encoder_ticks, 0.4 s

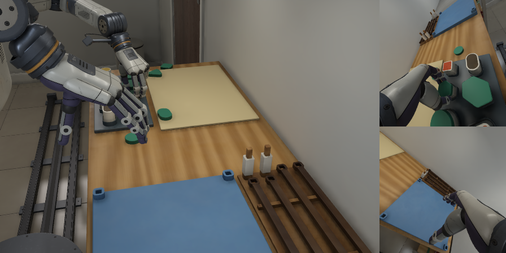R joints 54 116 -37 131 -81 61 -154, 369 -414 274, 0 0 -100, 100 0 0, 96, tips 15 -12 123, 21 106 124, 4 106 125, -13 107 122, -28 104 102. L joints 79 65 -92 122 82 -45 -4, 451 167 63, 1 -1 -100, -49 87 -1, 37, tips 15 -20 124, 23 -72 125, 6 -72 124, -10 -42 56, -22 -42 51. Torso joints 616. Base. Camera 397 -931 582, 18 84 -51, 98 -21 -1
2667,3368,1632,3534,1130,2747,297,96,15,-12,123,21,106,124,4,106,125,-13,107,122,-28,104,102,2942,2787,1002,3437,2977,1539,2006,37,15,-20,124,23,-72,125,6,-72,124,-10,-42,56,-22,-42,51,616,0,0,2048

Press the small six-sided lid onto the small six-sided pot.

2666,3367,1636,3533,1131,2750,297,96,15,-12,123,21,106,124,4,106,125,-13,107,122,-28,104,102,2942,2788,1003,3438,2981,1534,2005,38,15,-18,124,23,-74,125,6,-74,125,-11,-42,56,-22,-42,51,615,0,0,2048
